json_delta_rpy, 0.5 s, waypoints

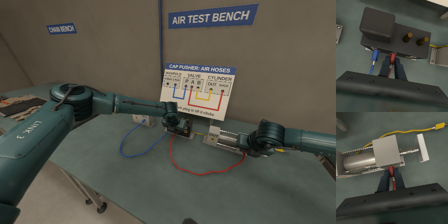R 514 -277 58, 48 -14 -87, -26 -97 1, 14. L 597 42 58, 47 -12 -88, -25 -97 0, 14. Base. Camera 118 14 472, 84 14 -52, 16 -99 0

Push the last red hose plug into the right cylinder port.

{"right": {"position": {"x": -1.1, "y": 1.5, "z": 0.0}, "rotation": {"roll": 0.4, "pitch": -0.1, "yaw": 0.4}, "grip": 0.26}, "left": {"position": {"x": -2.1, "y": 0.6, "z": 0.8}, "rotation": {"roll": -0.1, "pitch": -0.3, "yaw": 0.0}, "grip": 0.26}, "base": {"forward": -0.4, "left": 0.1, "turn_left": 0.0}}
